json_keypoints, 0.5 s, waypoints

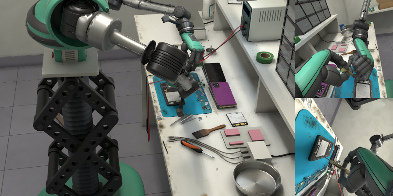R 395 31 857, 57 71 -43, -78 62 0, 0, tips 18 34 106, 20 54 108, 6 45 63, -10 43 56, -22 41 51. L 404 39 907, -26 -32 -91, -52 84 -14, 6, tips 15 -36 124, 24 -56 125, 6 -59 125, -10 -40 59, -21 -40 54. Base. Camera 75 -1509 1888, 9 81 -58, 99 -12 -1
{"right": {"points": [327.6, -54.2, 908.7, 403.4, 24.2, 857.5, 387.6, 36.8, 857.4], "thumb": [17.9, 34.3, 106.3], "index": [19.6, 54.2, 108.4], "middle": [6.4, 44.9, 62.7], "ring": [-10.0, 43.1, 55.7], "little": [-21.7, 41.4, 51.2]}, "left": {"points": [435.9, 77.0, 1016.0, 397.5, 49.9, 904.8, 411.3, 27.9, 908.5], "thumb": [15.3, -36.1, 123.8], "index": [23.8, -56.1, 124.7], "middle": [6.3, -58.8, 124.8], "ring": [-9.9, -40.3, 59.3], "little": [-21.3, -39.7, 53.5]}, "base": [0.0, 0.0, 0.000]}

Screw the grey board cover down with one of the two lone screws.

{"right": {"points": [327.2, -54.3, 908.8, 407.5, 20.5, 857.6, 382.7, 40.4, 857.5], "thumb": [17.5, 24.9, 106.8], "index": [18.1, 65.4, 108.4], "middle": [6.4, 44.4, 66.7], "ring": [-10.0, 41.1, 57.7], "little": [-21.7, 40.4, 53.7]}, "left": {"points": [436.7, 77.8, 1015.5, 400.0, 48.2, 904.7, 410.5, 31.4, 907.6], "thumb": [15.4, -41.3, 122.5], "index": [22.6, -53.7, 123.7], "middle": [6.3, -54.8, 123.8], "ring": [-9.9, -41.7, 57.2], "little": [-21.2, -40.7, 51.7]}, "base": [-0.2, 0.0, 0.000]}
